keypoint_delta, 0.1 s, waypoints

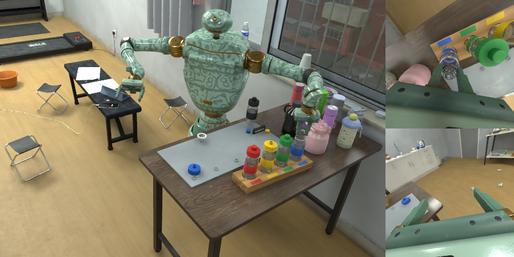R -287 864 1623, -11 30 -95, -99 1 12, 110. L 582 894 1416, 0 100 0, -99 0 10, 33. Base. Camera 1840, 3 54 84, 100 -6 0

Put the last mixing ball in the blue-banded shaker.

R500500499501501502501500500 L500508499534500498468500505 B500500500
